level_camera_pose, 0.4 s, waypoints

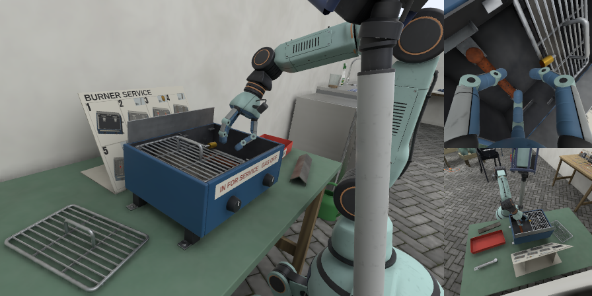R 44 243 690, -37 88 -31, -92 -30 24, 46, tips 0 -31 147, 27 16 146, -27 16 147. Base. Camera 1173, 3 36 93, 100 -10 0
R511561423463588469408470524046t500500500i500500500m500500500 B500500500

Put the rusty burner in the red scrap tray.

R512564424478596481407474475046i501500501
